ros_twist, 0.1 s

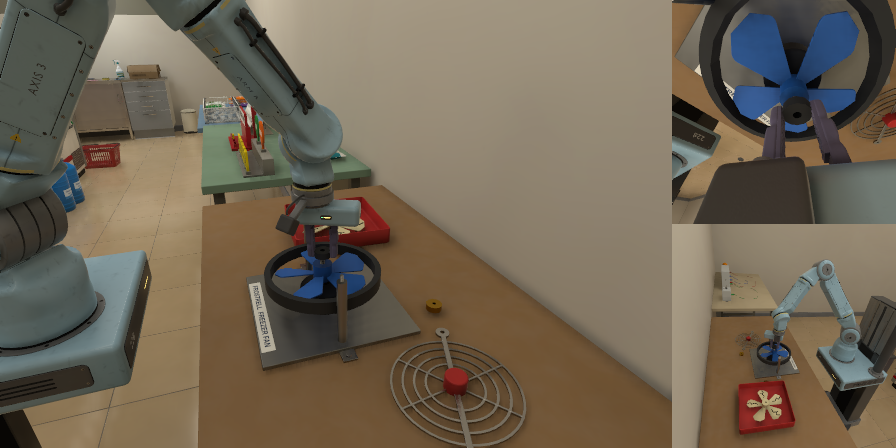R 498 -52 116, 0 0 -100, 90 -44 0, 27. Base. Camera 356 -621 429, 28 87 -41, 95 -31 -2

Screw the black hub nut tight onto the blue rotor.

twist: {linear: {x: -0.002, y: 0.002, z: -0.018}, angular: {x: 0.00, y: 0.00, z: 0.00}}
gripper: {position: 0.018}
cmd_vel: {linear: {x: 0.000, y: 0.000}, angular: {z: 0.00}}
